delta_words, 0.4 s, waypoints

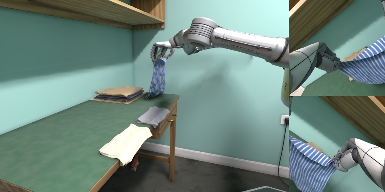R 148 74 1442, -44 89 16, -83 -46 30, 0, tips 17 40 133, 25 51 135, 5 52 136, -12 52 132. L 65 73 1236, -42 89 19, 81 47 -35, 0, tips 18 -45 135, 26 -56 136, 7 -51 135, -11 -51 131. Base. Camera 1171, 0 25 97, 100 1 0

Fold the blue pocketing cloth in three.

R left 18 up 59 away 6 tipnear 1 tipright 1t505541478i493477487m500486491r500501500 L left 17 up 60 away 6 tipright 1t507455474i491528485m498513492r500500500 B500500500
